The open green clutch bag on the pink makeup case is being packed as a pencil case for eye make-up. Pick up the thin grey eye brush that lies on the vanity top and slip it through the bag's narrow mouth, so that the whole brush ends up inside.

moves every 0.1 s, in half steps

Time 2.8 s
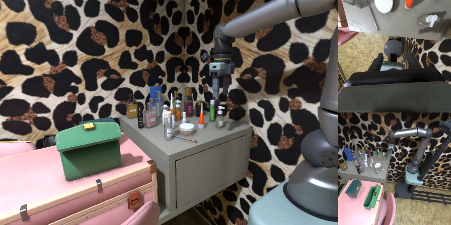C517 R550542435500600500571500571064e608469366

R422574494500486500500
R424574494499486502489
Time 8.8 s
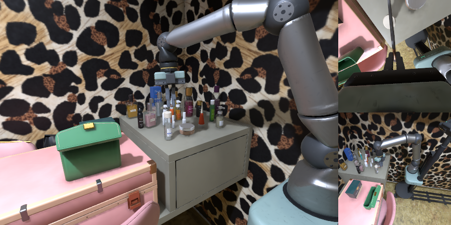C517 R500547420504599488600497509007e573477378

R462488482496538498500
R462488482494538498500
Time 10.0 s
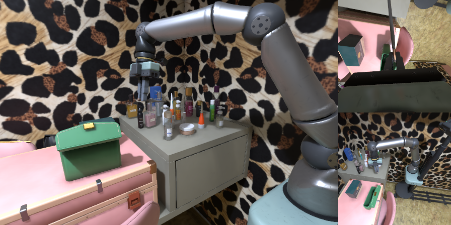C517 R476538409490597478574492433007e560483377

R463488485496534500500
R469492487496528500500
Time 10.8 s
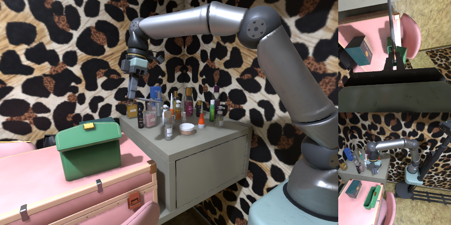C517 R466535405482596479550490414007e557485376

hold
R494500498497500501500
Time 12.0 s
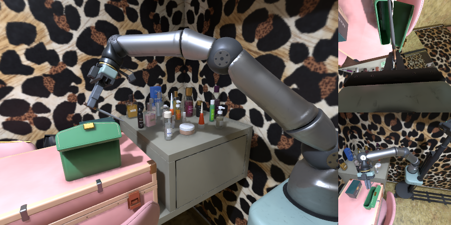C517 R434538387465578447563477425007e538503384

R441528469474494520500
R465540481480494517500
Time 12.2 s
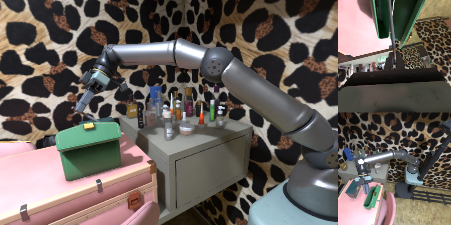C517 R428541384461569439566475429007e535509387

R486550492485496515500
R504552500488498512500
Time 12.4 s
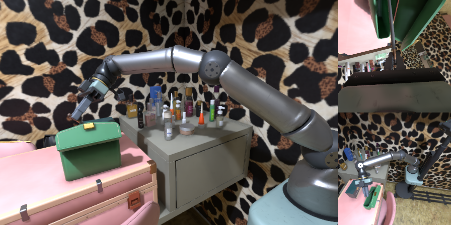C517 R426547382459563434569474432007e535509388

R517554507491498511500
R520556510494498508500
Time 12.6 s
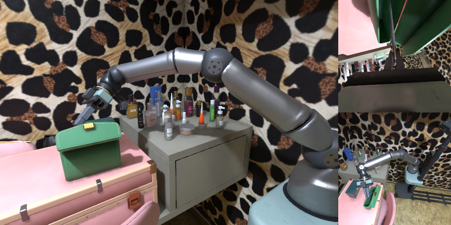C517 R427553383456558432570475434007e537508390

R521552511495498507500
R520546509495498507500
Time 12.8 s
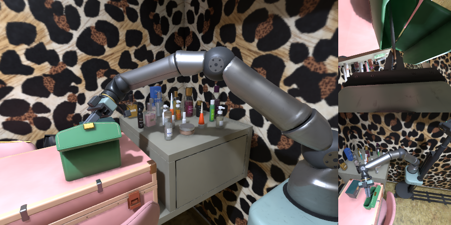C517 R430559384455556430572476435007e538507392

R517540507495498507500
R510528506
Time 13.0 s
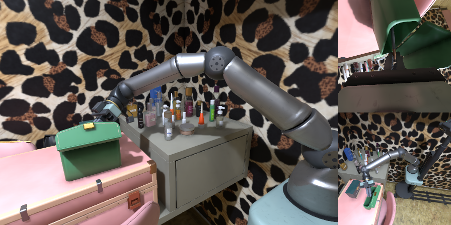C517 R432564385454553429573476435007e539507394

R507516503499500502500
R504506500
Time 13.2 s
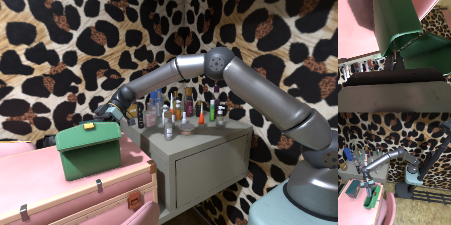C517 R432565386454553429573476436007e539507394

hold
hold
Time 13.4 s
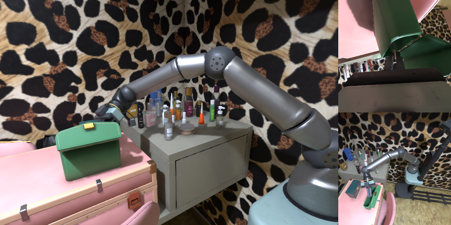C517 R433566386454552429573477436007e539507394

R499500502500500500510
R500500500500500500507
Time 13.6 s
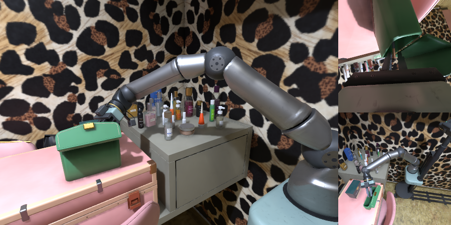C517 R433566386454552429573477436015e539507394

R500500500e496500494
hold
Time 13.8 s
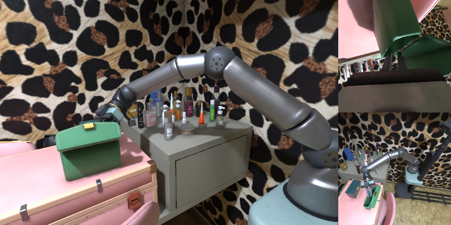C517 R433566386454552429573477436014e539507394

hold
R501494503
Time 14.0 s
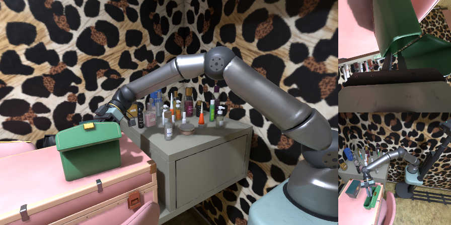C517 R433566386454552429573477436014e539507394

R502484505
R507470509
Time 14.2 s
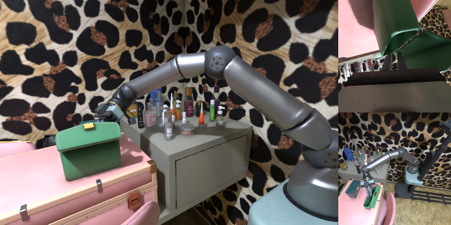C517 R433563387454552429573477436014e539506394

R510458513502502501509
R513446516508510501500
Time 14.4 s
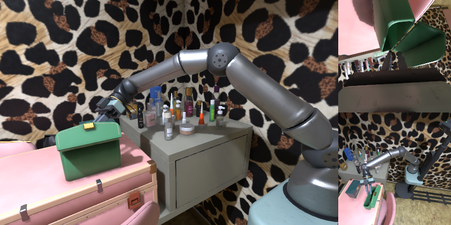C517 R434558388452553430572478434024e541504393

R515438517513516501518
R515438515516520502500
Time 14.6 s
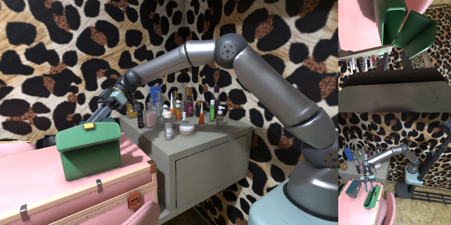C517 R436551390447557437567482428034e545498391

R513448516518522503509
R512454512519522501500
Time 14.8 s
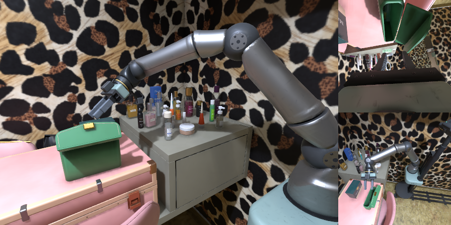C517 R437545392441560446561488421043e551492387

R511458511519522501505
R509466510516520502500
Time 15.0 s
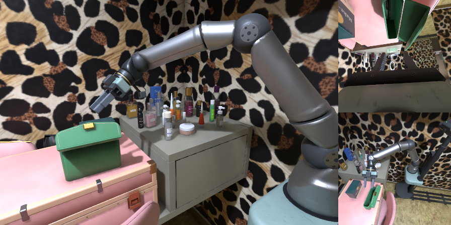C517 R438541393437563455554495416048e555488383

R510474508512514503500
R507482505508508501500
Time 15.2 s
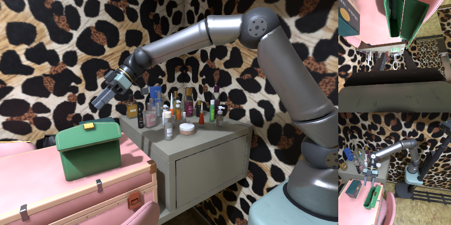C517 R439538394434564461550498413048e559485380

R503488503504506500500
hold
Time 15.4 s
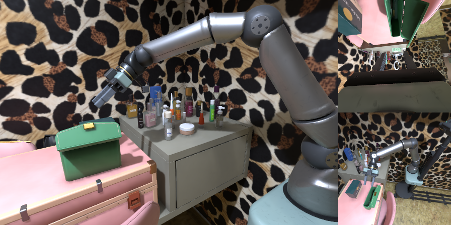C517 R440537394433564463548500412048e560484379

R500500500500500500503
R498502499500500500500
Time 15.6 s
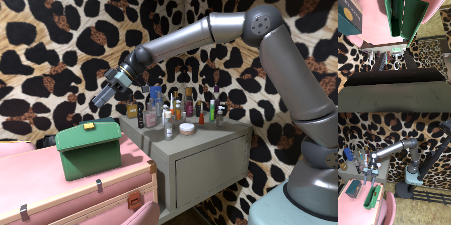C517 R439537394433564463549500413051e560484379

hold
R500500500
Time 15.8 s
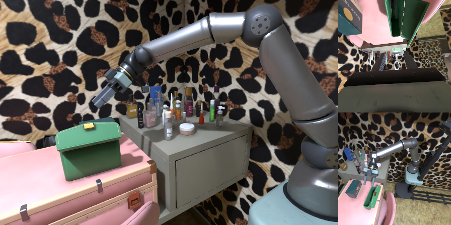C517 R439537394433564463548500412051e560484379

hold
hold
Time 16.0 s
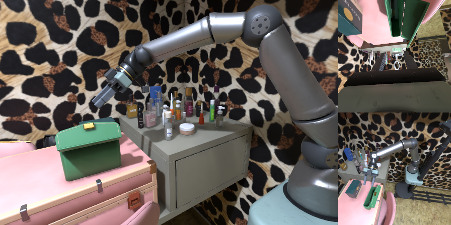C517 R439537394433564463548500412051e560484379

hold
hold
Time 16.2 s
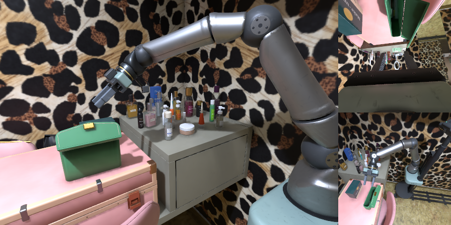C517 R439537394433564463548500412051e560484379

hold
hold
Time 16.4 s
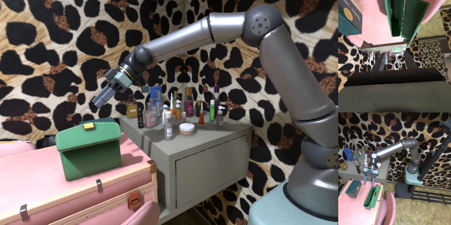C517 R439537394433564463548500412051e560484379

done
